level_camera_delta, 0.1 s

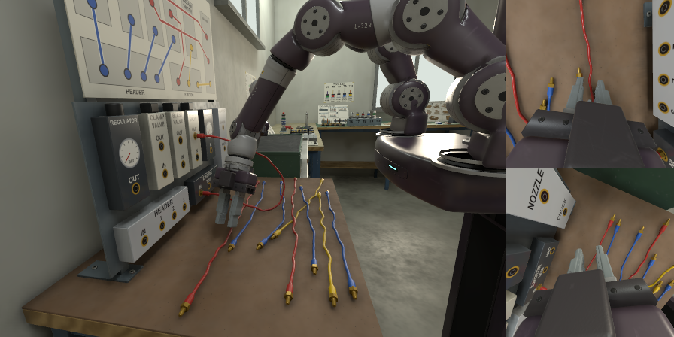R -21 167 909, -22 91 35, 92 6 39, 25. L -74 268 543, -23 91 -35, -87 -4 49, 25. Base. Camera 330, -1 25 97, 100 4 0

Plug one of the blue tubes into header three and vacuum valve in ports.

R526544535503523497500 L507502496499488499500 B500500500
